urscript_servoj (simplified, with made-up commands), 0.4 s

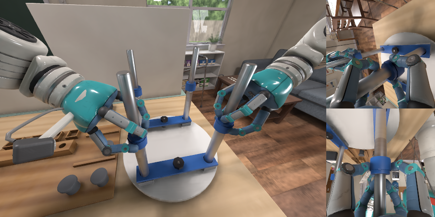R joints 44 73 -64 122 -67 42 73, 328 -170 1009, -9 75 -66, -77 37 52, 32, tips 0 -33 123, 32 0 122, 0 12 116, -12 0 116. L joints 95 43 -118 119 4 4 116, 313 8 1008, -14 -75 -65, -62 58 -54, 31, tips 0 31 122, 13 0 116, 0 -13 116, -33 0 123. Torso joints 562. Base. Head -8 36. Camera 163 -12 1172, 80 -11 -59, -14 -99 0
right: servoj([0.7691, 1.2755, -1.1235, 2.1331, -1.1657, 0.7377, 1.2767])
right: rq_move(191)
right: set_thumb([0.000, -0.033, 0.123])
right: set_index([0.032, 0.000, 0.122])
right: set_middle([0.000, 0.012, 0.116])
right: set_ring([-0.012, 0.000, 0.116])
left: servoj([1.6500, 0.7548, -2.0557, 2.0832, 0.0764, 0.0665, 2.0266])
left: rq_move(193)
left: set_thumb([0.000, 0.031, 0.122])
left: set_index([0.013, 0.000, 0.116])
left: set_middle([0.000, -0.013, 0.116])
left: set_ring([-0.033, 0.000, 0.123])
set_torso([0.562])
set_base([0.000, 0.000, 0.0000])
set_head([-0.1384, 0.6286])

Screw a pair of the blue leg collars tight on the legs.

right: servoj([0.7725, 1.3538, -1.2119, 2.2781, -1.5212, 0.4773, 1.7719])
right: rq_move(222)
right: set_thumb([0.000, -0.017, 0.118])
right: set_index([0.011, 0.000, 0.115])
left: servoj([1.7091, 0.6797, -2.0995, 1.9269, 0.0033, 0.3832, 1.9729])
left: rq_move(223)
left: set_thumb([0.000, 0.017, 0.117])
left: set_ring([-0.011, 0.000, 0.115])
